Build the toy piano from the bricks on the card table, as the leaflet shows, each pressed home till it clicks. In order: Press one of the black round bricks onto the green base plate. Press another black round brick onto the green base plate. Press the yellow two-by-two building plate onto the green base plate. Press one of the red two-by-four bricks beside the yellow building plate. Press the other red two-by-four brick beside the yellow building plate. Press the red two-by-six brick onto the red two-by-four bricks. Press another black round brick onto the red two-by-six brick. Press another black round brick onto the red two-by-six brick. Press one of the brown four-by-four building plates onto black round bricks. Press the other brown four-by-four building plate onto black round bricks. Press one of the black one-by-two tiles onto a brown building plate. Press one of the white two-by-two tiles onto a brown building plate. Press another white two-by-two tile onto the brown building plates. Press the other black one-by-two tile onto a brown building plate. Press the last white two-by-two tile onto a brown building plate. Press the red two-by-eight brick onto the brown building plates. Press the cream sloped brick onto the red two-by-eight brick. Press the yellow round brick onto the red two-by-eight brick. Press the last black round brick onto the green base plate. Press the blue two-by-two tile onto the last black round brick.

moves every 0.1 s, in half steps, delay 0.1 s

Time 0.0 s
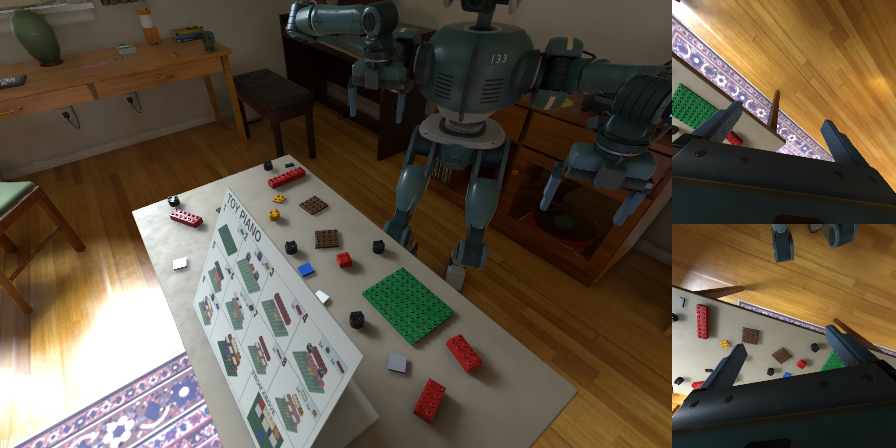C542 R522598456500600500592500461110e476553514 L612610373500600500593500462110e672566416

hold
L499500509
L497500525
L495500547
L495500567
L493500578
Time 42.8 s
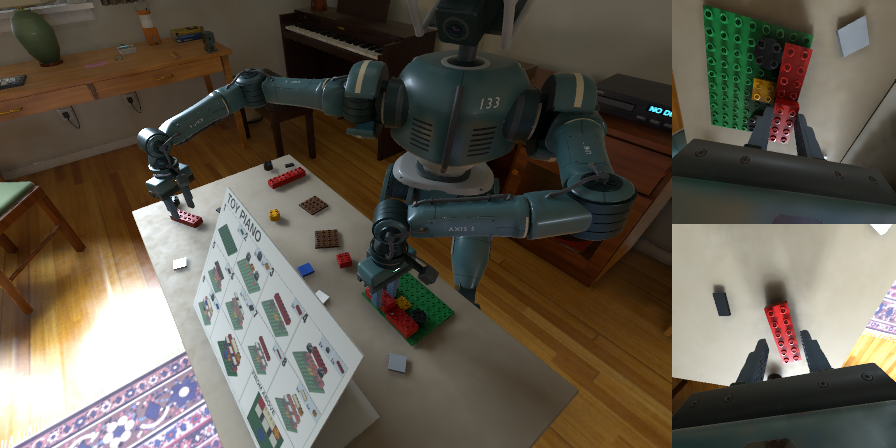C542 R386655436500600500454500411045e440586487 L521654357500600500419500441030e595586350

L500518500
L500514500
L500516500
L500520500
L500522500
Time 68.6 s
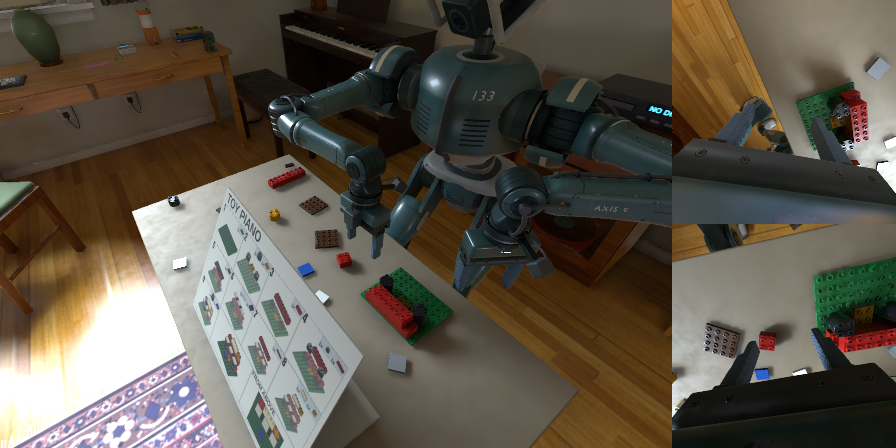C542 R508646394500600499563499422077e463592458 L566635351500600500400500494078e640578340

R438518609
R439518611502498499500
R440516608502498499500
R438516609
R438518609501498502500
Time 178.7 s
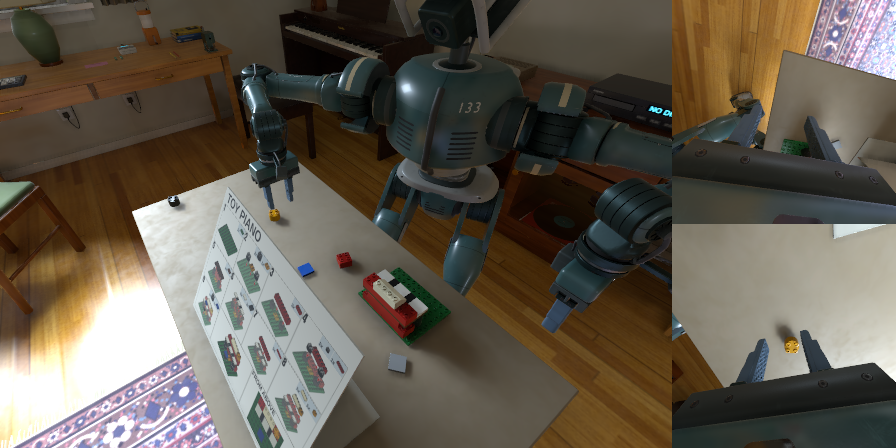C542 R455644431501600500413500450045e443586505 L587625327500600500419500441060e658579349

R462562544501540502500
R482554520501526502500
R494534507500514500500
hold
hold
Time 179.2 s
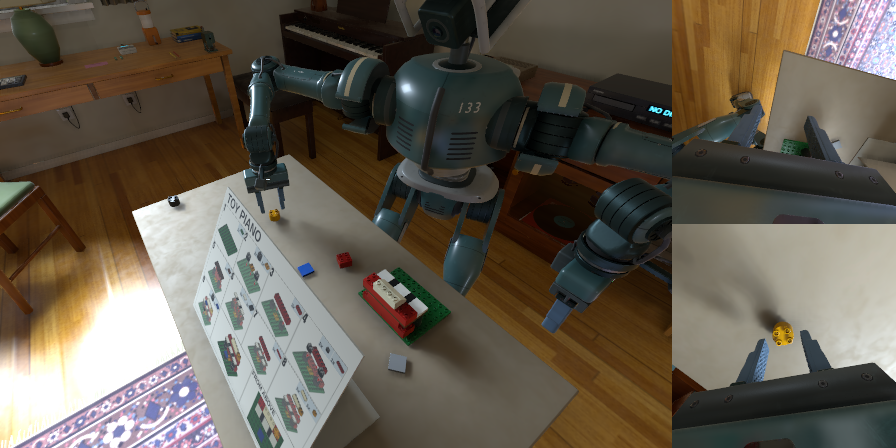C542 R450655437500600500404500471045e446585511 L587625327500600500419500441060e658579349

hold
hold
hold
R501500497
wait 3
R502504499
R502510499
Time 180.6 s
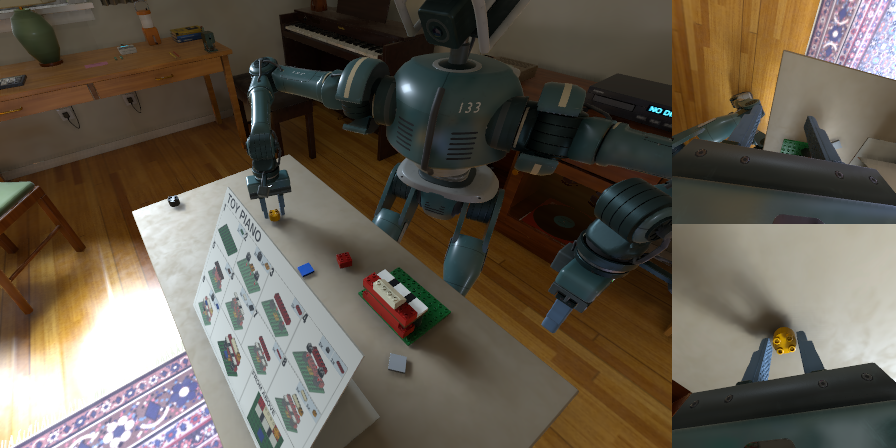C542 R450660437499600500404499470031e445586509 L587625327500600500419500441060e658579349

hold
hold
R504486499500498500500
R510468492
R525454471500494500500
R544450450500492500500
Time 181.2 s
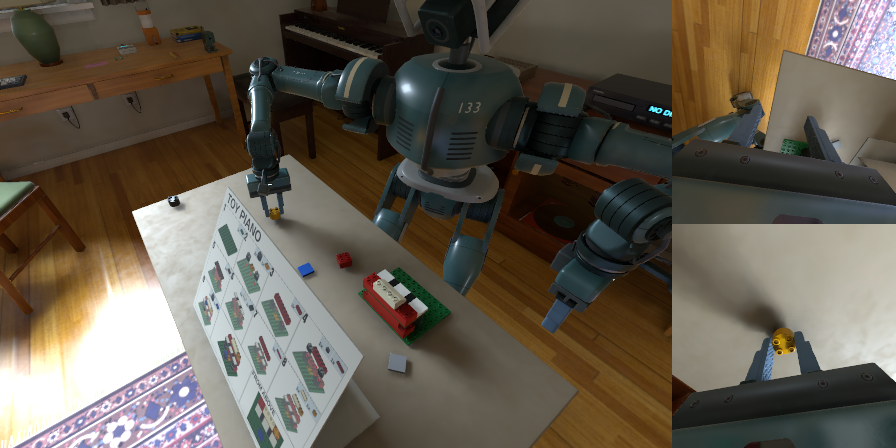C542 R452656435500600500405499469030e444586508 L587625327500600500419500441060e658579349

R562456430500490500500
R573464419502490499500e453518389 Le498500501
R577472413502490499500
R576474411500490500500
R579478412499490498500
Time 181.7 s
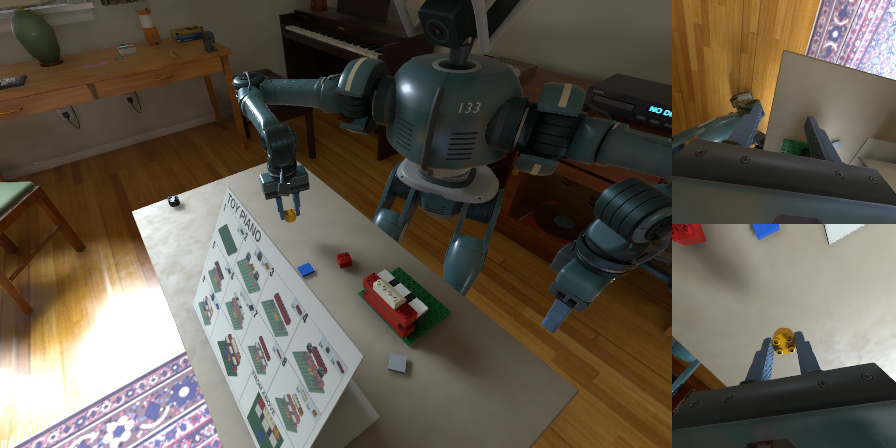C542 R469646416499600501408500461030e434590479 L587625327500600500419500441060e658579349

R578476410497488499500
R578476410498488501500
R577478413500490500500e520492367
R579478412499490498500
R581476411499490498500
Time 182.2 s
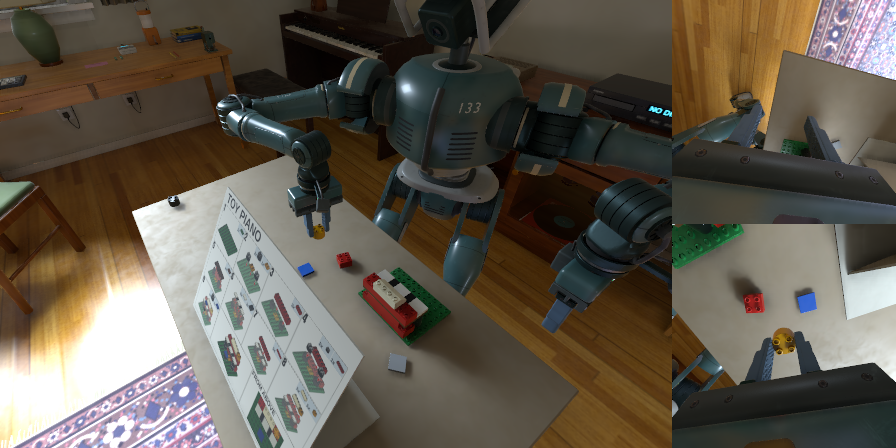C542 R489640393500600500412500452030e438590442 L587625327500600500419500441060e658579349

R579476412500488500500
R577478413498488501500
R572484417497490499500
R565492426497492499500
R547502446499494498500
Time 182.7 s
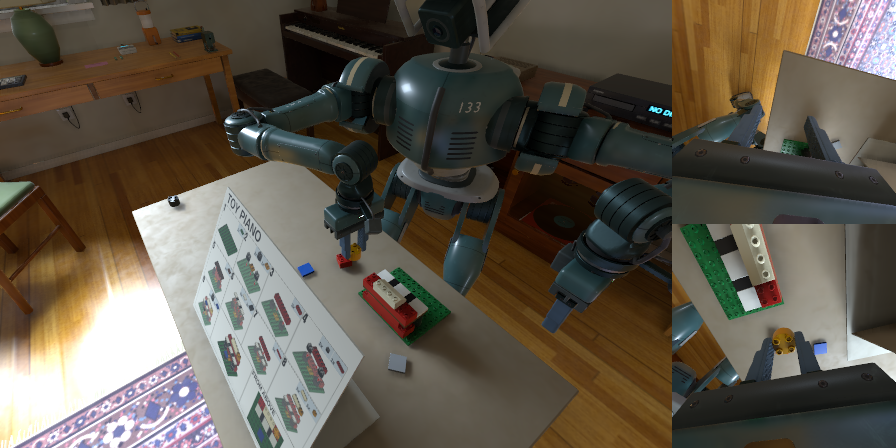C542 R509635371500600500417500444030e453588416 L587625327500600500419500441060e658579349

R530514466500496500500
R513526484
R504532494498498501500
R499522498
R498510501
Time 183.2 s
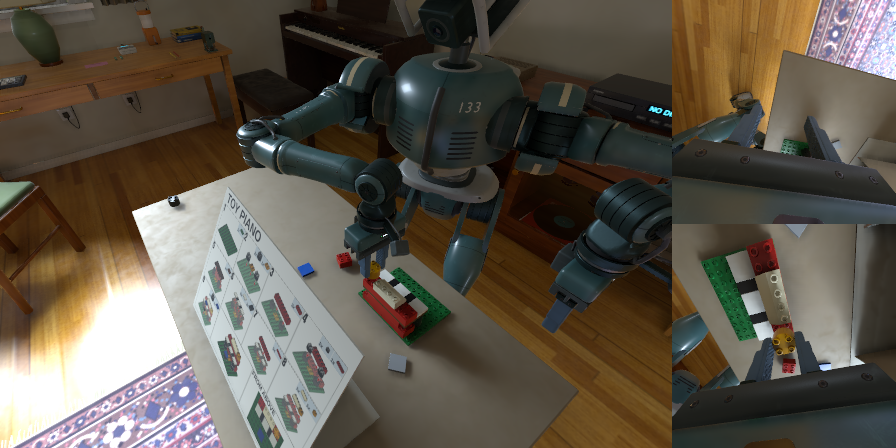C542 R515640364500600500419500442030e457590412 L587625327500600500419500441060e658579349

hold
hold
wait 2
R503500497
R507502495
R507506495
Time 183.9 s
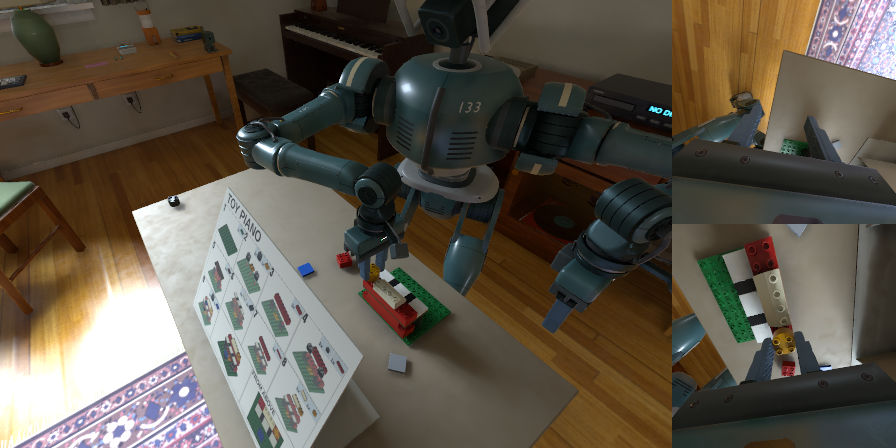C542 R515640364500600500419500442030e458590411 L587625327500600500419500441060e658579349

R503508497
R500512500
R500514500
R500514500
R500518500
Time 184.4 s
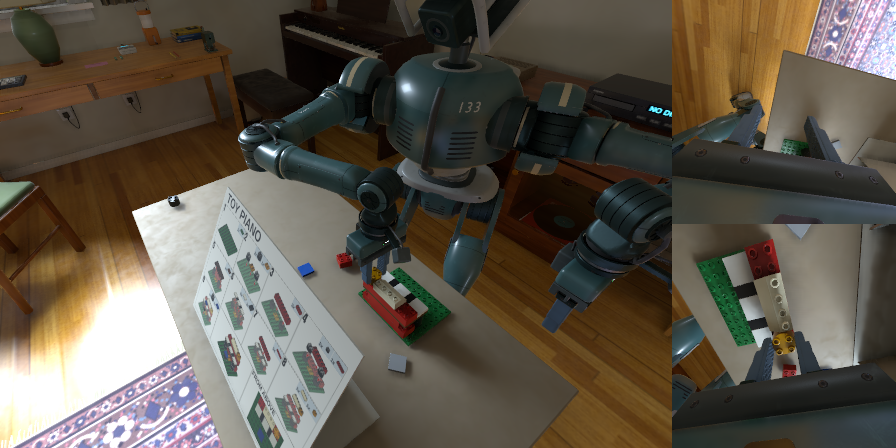C542 R516642363499600499419499442030e458591411 L587625327500600500419500441060e658579349

hold
R500514500
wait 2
R500508500
R500502500502500499510
R500500500502500499507
hold
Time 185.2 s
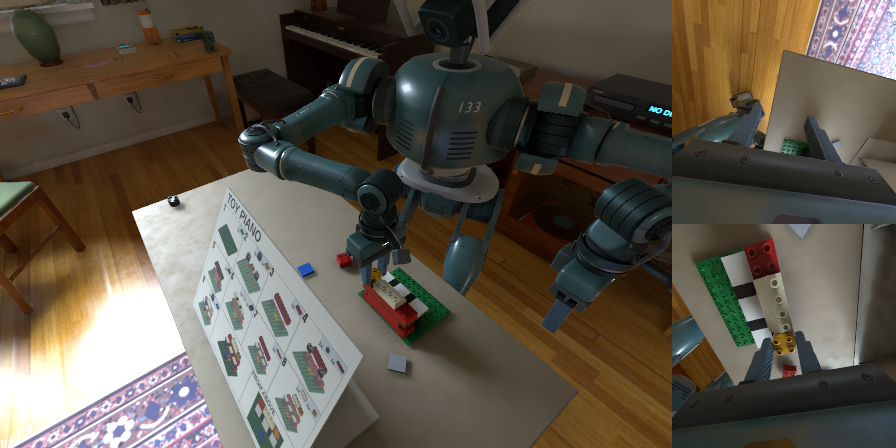C542 R515643363500600500419500442039e458592411 L587625327500600500419500441060e658579349

hold
R500496500
R500482500
R497464503500504500500
R484456513500510500500
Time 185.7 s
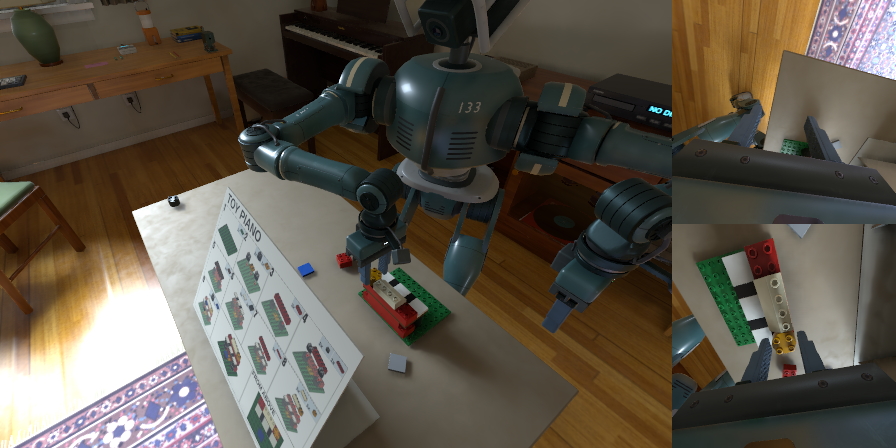C542 R516640363500600500419500442037e458590411 L587625327500600500419500441060e658579349

R466460529500516500509
R440474550500526500500
R419488567500532500500
R404500578500536500500
R403508580500536500500
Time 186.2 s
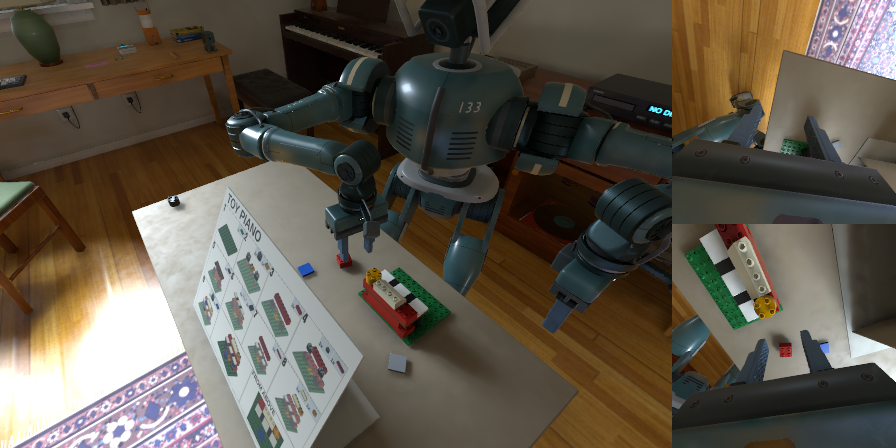C542 R502633375500600500408500460046e444588428 L587625327500600500419500441060e658579349

R401514581500536500500
R403514580500536500500e454500631
R401514581502536499500
R401512581502536499500
R401514581503538501500
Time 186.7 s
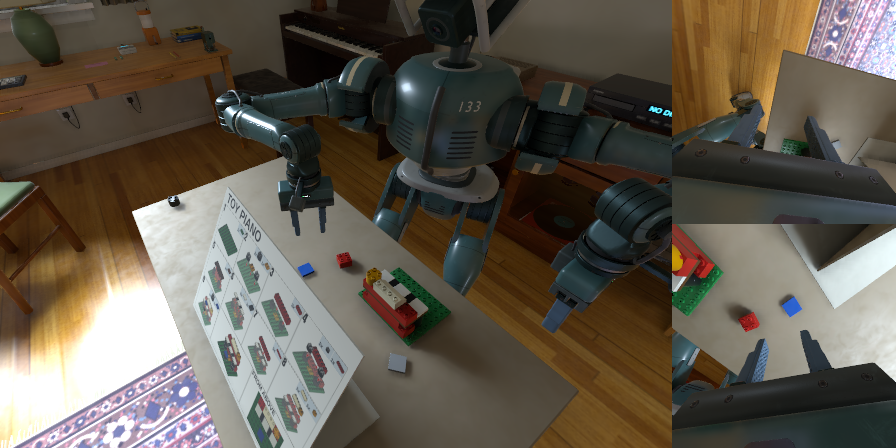C542 R476636396501600499400501491046e434589462 L587625327500600500419500441060e658579349

R401512581501538502500
R402512578500536500500
R401512576500536500500
R397514576502536499500
R395514570503536501500
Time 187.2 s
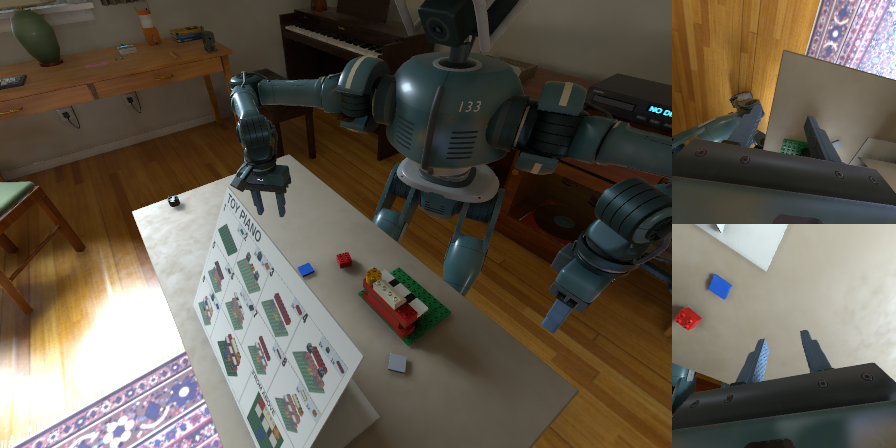C542 R450639417500600499403501525046e438587493 L587625327500600500419500441060e658579349

R395514566501536502500
R392514563500536500500
R390514559500536500500
R389514556500536500500
R385514553501538502500
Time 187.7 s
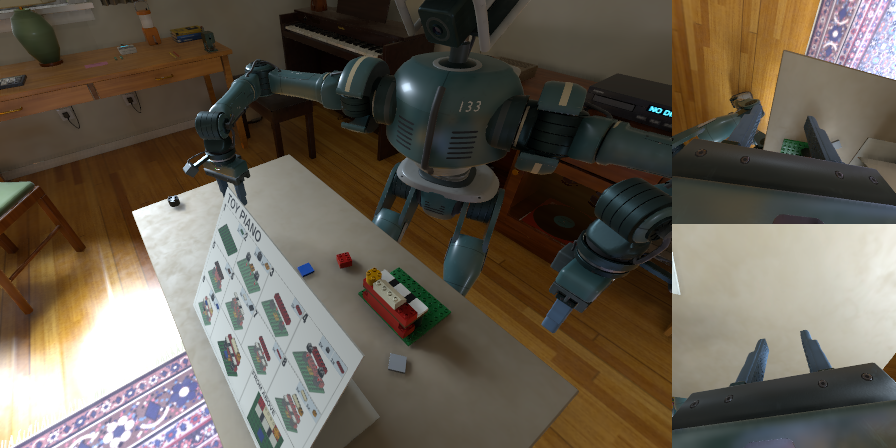C542 R422643433501600500416501555046e443585506 L587625327500600500419500441060e658579349

R385516553501538502500
R384516549501536502500
R384516549500536500500
R383516547500536500500
R388520547501536502500
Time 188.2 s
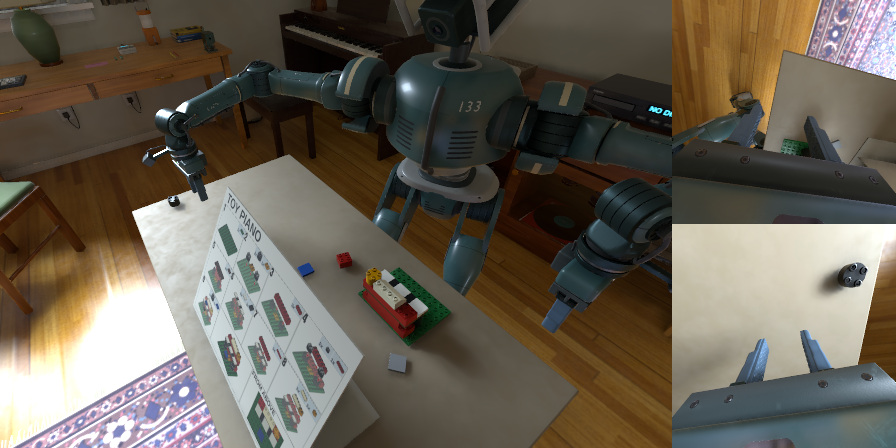C542 R392647447501600500439501579046e441587501 L587625327500600500419500441060e658579349

R396522542501532502500
R413524535499528503500
R442528521501520502500e483508453
R468528511501512502500
R485516500501506502500
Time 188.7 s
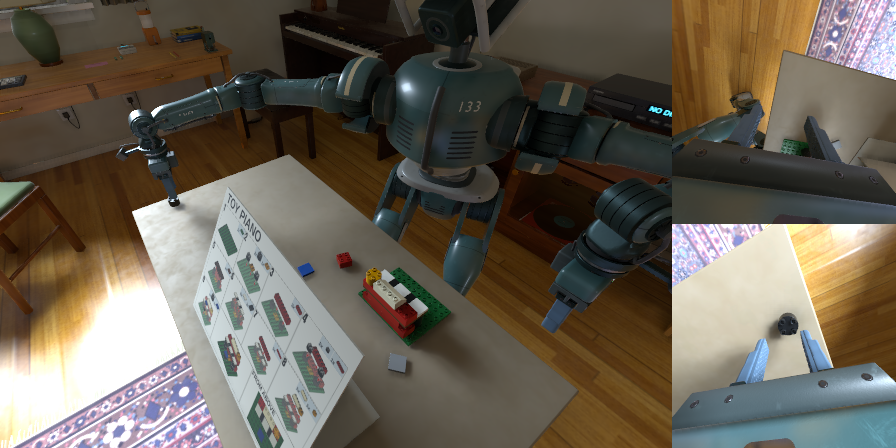C542 R370654456501600500461500592046e436590489 L587625327500600500419500441060e658579349

R496508500
hold
hold
R499502498500512500500
R498506501500524500500
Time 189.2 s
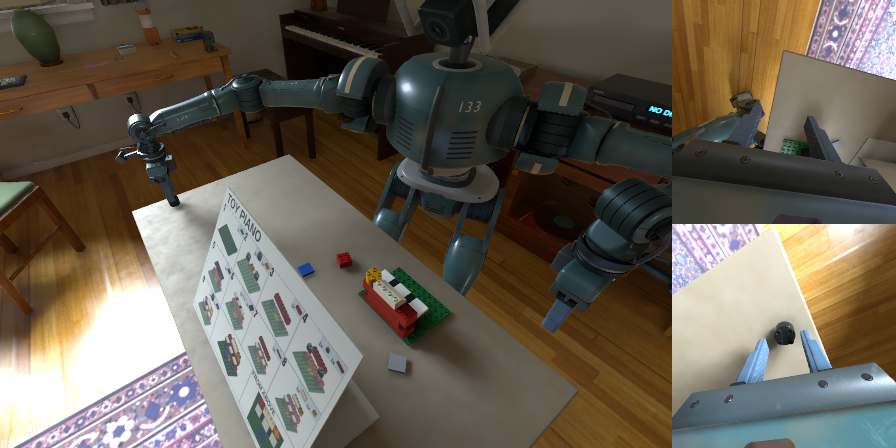C542 R369655457500600500463500593046e436590488 L587625327500600500419500441060e658579349

R498508501498520501500
R498510501
R500518500
R500528500502500499472
R500522500
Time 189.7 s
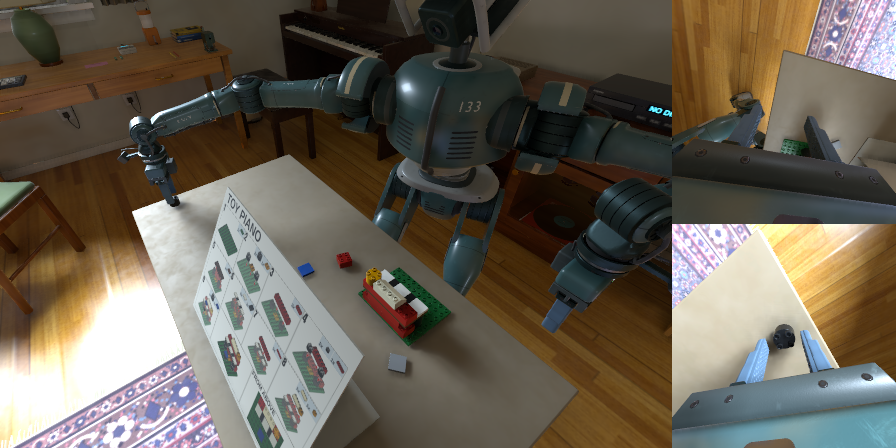C542 R368658457500600500473500596046e436592487 L587625327500600500419500441060e658579349

R500510500
R500502500
hold
hold
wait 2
R504482499498492501500
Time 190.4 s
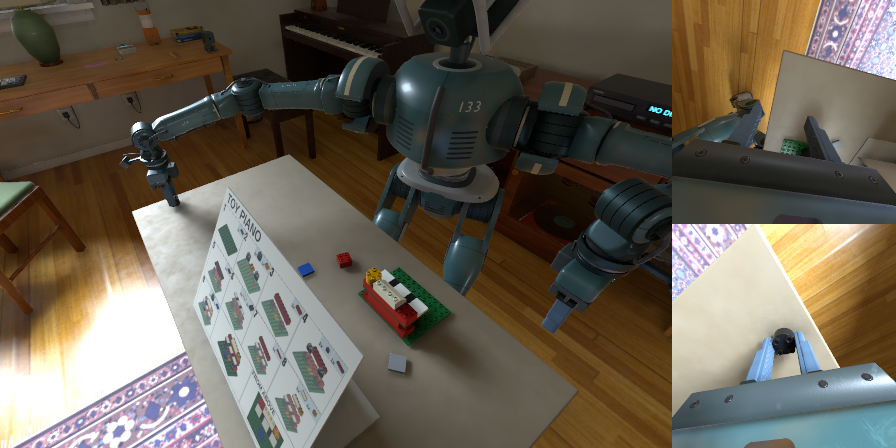C542 R368660457500600500474500596030e436592486 L587625327500600500419500441060e658579349

R514464492498484501500
R539452480500472500500
R567454464502458499500
R593462452500448500500
R605472445500444500500
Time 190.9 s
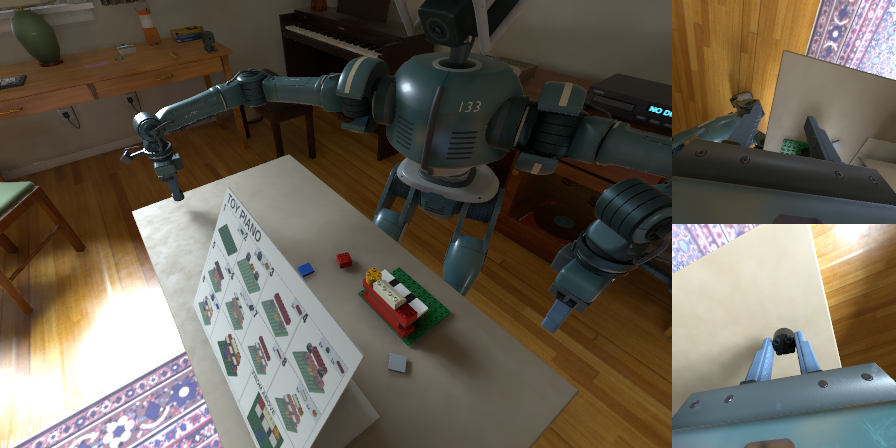C542 R381650450499600500447500585030e439588497 L587625327500600500419500441060e658579349

R612478440499440498500
R612482440501440497500
R615482438501440497500
R613482439499442498500
R613484439499442498500
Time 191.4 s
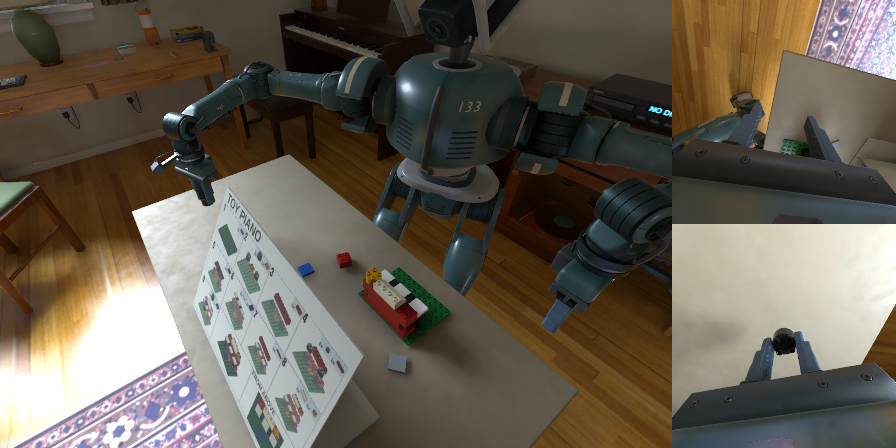C542 R410645434499600500411499546030e442586503 L587625327500600500419500441060e658579349

R613484439499440498500
R612484440502440499500
R613484439502440499500
R613484437499440498500e478504444 Le501500502
R613484437499442498500e476500434
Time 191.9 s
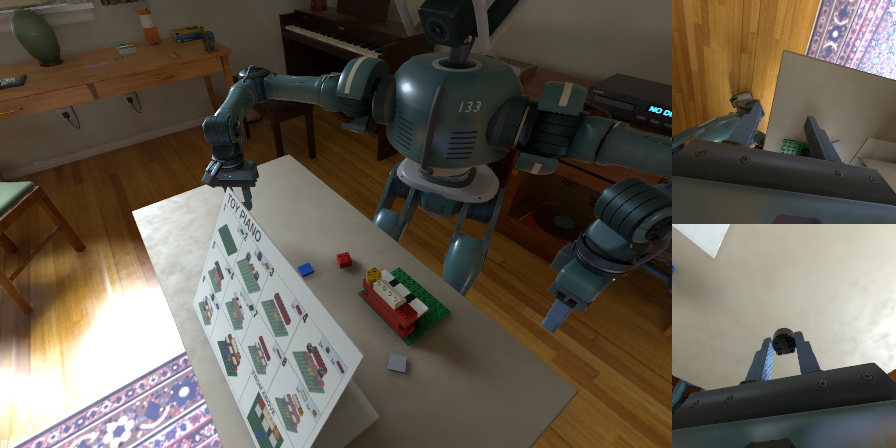C542 R440641419500600500400500493030e438588494 L587625327500600500419500441060e658579349

R612482440500442500500
R613484439502440499500
R613484439499440498500
R613484439499442498500
R612482440500442500500
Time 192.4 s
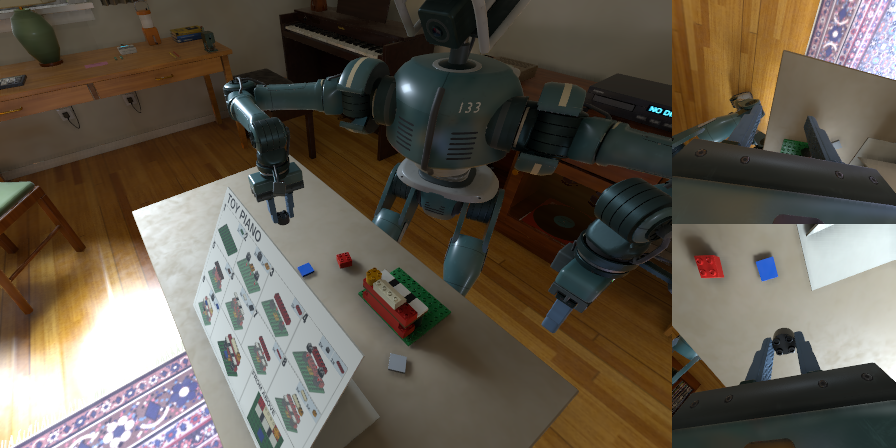C542 R469636403500600500417500444030e433589469 L587625327500600500419500441060e658579349

R613482439500442500500e510492371
R613482439500442500500
R612484440499442498500
R612484440499442498500
R613482439499440498500
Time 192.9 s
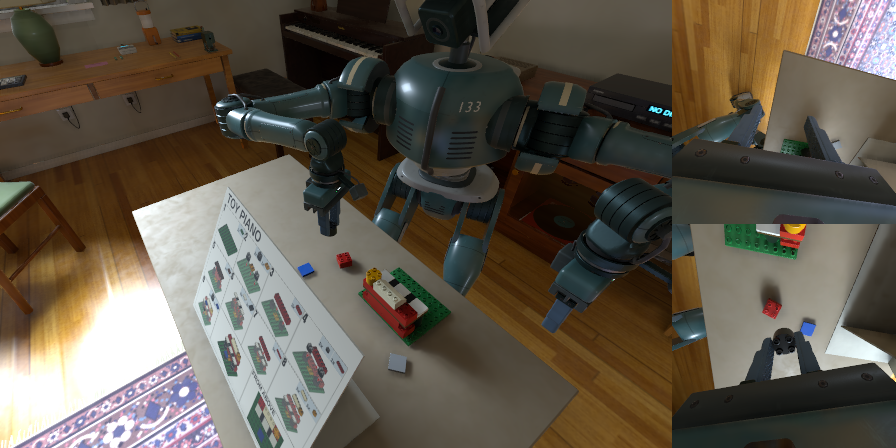C542 R499632387500600500458500409030e441587434 L587625327500600500419500441060e658579349

R613482439500440500500
R613486439500442500500
R610498441499444498500
R606514442499442498500
R590542451499444498500
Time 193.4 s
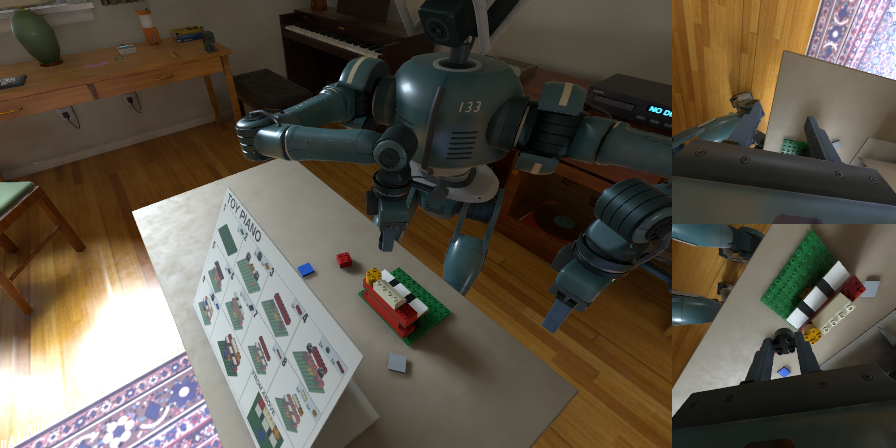C542 R528630372500600501509501400030e462585407 L587625327500600500419500441060e658579349

R570572461500448500500
R544596476497450499500
R524606486497450499500
R508592493499460498500
R501568497500472500500
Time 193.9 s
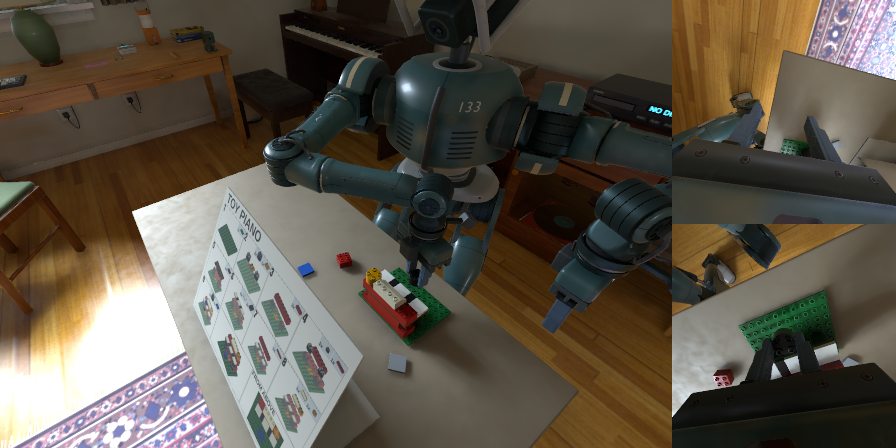C542 R539652366500600500551500414030e473596401 L587625327500600500419500441060e658579349

R498534501500486500500
R498512501
hold
hold
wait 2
R499500498500496500500
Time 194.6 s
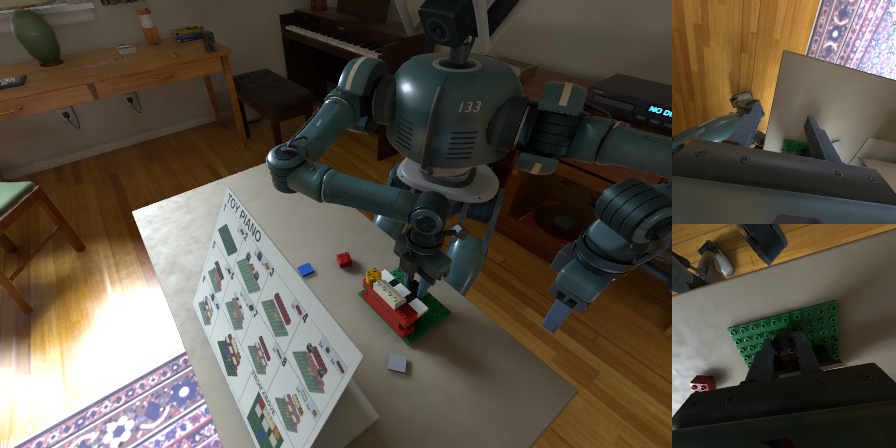C542 R539657366500600500557500418030e473598401 L587625327500600500419500441060e658579349

R501502497500492500500
R501504497500492500500
R500508500
R500510500
R500512500
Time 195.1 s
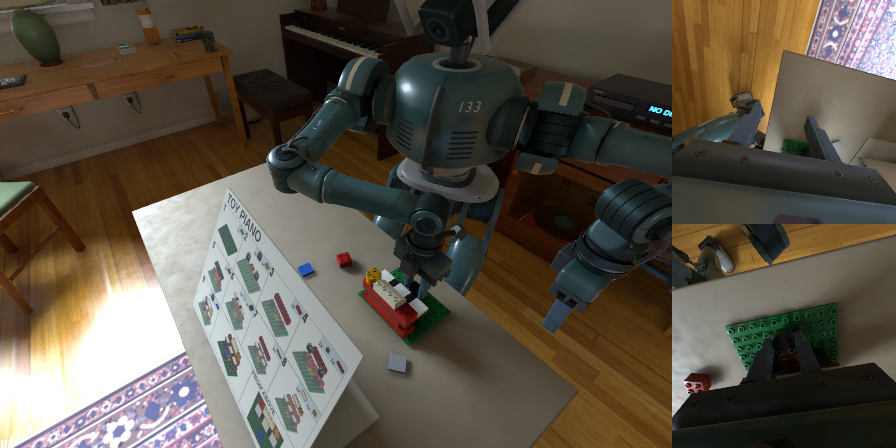C542 R539658366500600500560500420030e473599401 L587625327500600500419500441060e658579349

R500514500
R500518500
hold
hold
R500506500
